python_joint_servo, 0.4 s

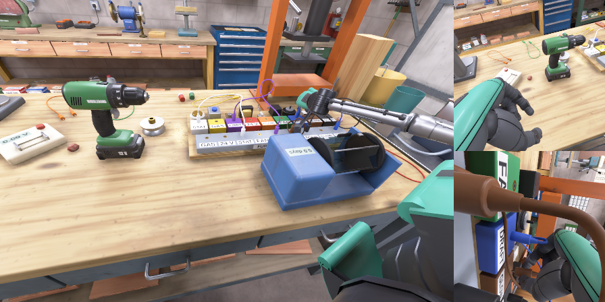R joints 100 92 -105 92 22 -47 18, 492 -696 74, 2 -83 -56, 100 -1 5, 1, tips 14 35 124, 18 57 126, 6 45 64, -10 43 56, -21 42 51. L joints 52 66 0 106 102 -97 25, 427 298 283, -15 -45 -88, -95 31 0, 11, tips 15 -28 124, 15 -65 125, 6 -43 74, -10 -40 66, -21 -39 60. Torso joints 246. Base. Head -32 36. Camera 127 -45 406, 62 -43 -66, -52 -85 6
right.servo_j([1.753, 1.609, -1.840, 1.611, 0.381, -0.814, 0.308])
right.gripper.move(0.001)
right.move_thumb(0.014, 0.035, 0.124)
right.move_index(0.018, 0.057, 0.126)
right.move_middle(0.006, 0.045, 0.064)
right.move_ring(-0.010, 0.043, 0.056)
right.move_little(-0.021, 0.042, 0.051)
left.servo_j([0.911, 1.146, -0.001, 1.856, 1.772, -1.699, 0.430])
left.gripper.move(0.011)
left.move_thumb(0.015, -0.028, 0.124)
left.move_index(0.015, -0.065, 0.125)
left.move_middle(0.006, -0.043, 0.074)
left.move_ring(-0.010, -0.040, 0.066)
left.move_little(-0.021, -0.039, 0.060)
torso.move(0.246)
base.move(0.000, 0.000, 0.000)
head.move(-0.551, 0.620)

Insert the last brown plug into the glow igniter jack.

right.servo_j([1.729, 1.555, -1.852, 1.584, 0.347, -0.919, 0.407])
right.move_thumb(0.019, 0.062, 0.112)
right.move_index(0.021, 0.028, 0.112)
right.move_middle(0.006, 0.045, 0.063)
right.move_ring(-0.010, 0.044, 0.056)
left.servo_j([0.917, 1.145, -0.007, 1.857, 1.770, -1.699, 0.434])
left.move_thumb(0.015, -0.029, 0.124)
left.move_middle(0.006, -0.044, 0.073)
left.move_ring(-0.010, -0.040, 0.065)
